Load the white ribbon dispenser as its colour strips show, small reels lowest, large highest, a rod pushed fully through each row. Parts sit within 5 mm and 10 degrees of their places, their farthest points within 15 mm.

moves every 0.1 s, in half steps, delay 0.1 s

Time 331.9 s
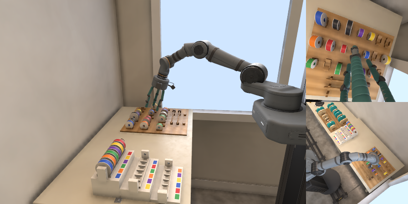C519 R498616580468594507429471564068e566525542

B500437500
B501440500
B500445501
B500453501
B500464500
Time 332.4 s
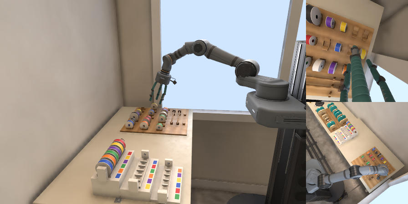C519 R503616609468594507429471564068e571526568

B500476500
B500488500
hold
hold
hold
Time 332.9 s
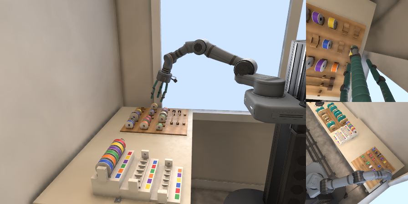C519 R505616617468594507429471564068e573526579

hold
hold
hold
hold
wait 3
R494518502
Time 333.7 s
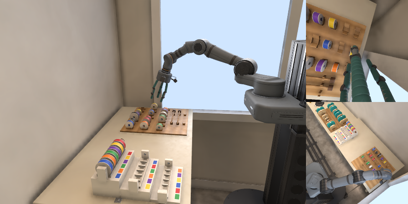C519 R505616618468594507429471564068e573525579

R488536503
R486544504
R486540504498502501500
R490532502
R492524501500500500500
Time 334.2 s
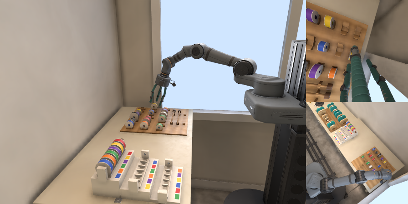C519 R502625618468595506430472565068e569534581

R494516501
R496512502
hold
hold
hold
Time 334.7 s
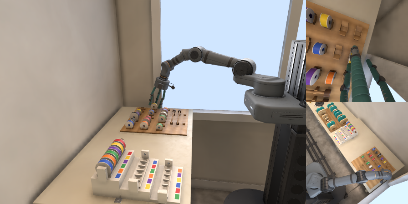C519 R501628619468595506429472565068e568537581

R499500498500500500484
hold
hold
hold
R501502502
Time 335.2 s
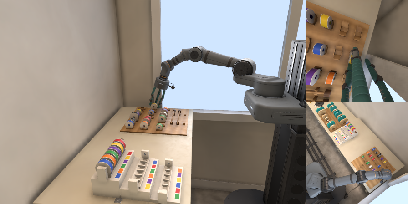C519 R501628618468595506429472565057e568536581

hold
R501502502500500500494
hold
hold
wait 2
R501482502
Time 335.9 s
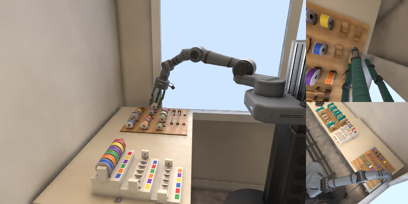C519 R501628618468594506429472565056e568537581

R500460500
R499442492
R499438477
R498446449499500498500
R497460421500500496500
